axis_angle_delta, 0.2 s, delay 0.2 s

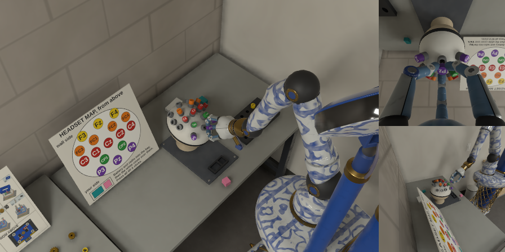R 542 57 964, 74 11 -67, 20 91 37, 14, tips 0 -14 146, 13 8 146, -14 8 145. Base. Camera -247 762 2331, 49 -37 -79, -61 -79 -1

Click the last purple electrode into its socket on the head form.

position: 0.7 0.0 -0.6; gripper: 0.0; thumb: 0.0 1.9 -1.1; index: -2.6 -1.4 -1.9; middle: 2.3 -1.4 -1.7
base: 0.0 0.0 0.0
